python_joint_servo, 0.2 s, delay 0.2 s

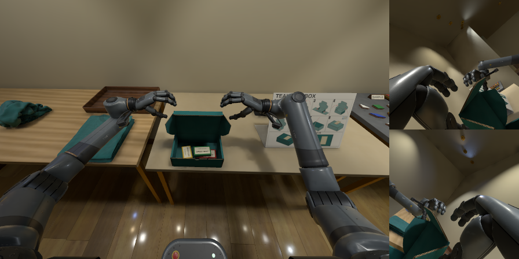R joints 27 34 4 91 118 -74 -60, 598 -149 1031, 16 79 -59, 11 57 81, 66, tips 17 6 123, 27 88 125, 6 88 124, -16 88 121. L joints 36 48 -33 73 -29 64 87, 605 115 1033, 13 -81 -58, -8 57 -82, 66, tips 17 -6 124, 27 -88 125, 6 -89 125, -16 -89 121. Torso joints 622. Base. Head 0 45. Camera 132 0 1379, 71 0 -71, 0 -100 0
right.servo_j([0.469, 0.601, 0.068, 1.592, 2.054, -1.300, -1.055])
right.gripper.move(0.066)
right.move_thumb(0.017, 0.006, 0.123)
right.move_index(0.027, 0.088, 0.125)
right.move_middle(0.006, 0.088, 0.124)
right.move_ring(-0.016, 0.088, 0.121)
left.servo_j([0.627, 0.840, -0.569, 1.277, -0.501, 1.118, 1.512])
left.gripper.move(0.066)
left.move_thumb(0.017, -0.006, 0.124)
left.move_index(0.027, -0.088, 0.125)
left.move_middle(0.006, -0.089, 0.125)
left.move_ring(-0.016, -0.089, 0.121)
torso.move(0.622)
base.move(0.000, 0.000, 0.000)
head.move(-0.001, 0.786)

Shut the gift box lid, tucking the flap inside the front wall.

right.servo_j([0.359, 0.557, 0.028, 1.717, 2.014, -1.232, -1.069])
right.move_thumb(0.017, 0.005, 0.123)
right.move_index(0.028, 0.088, 0.125)
right.move_ring(-0.017, 0.088, 0.121)
left.servo_j([0.528, 0.819, -0.576, 1.396, -0.532, 1.032, 1.475])
left.move_thumb(0.016, -0.005, 0.124)
left.move_ring(-0.016, -0.088, 0.121)
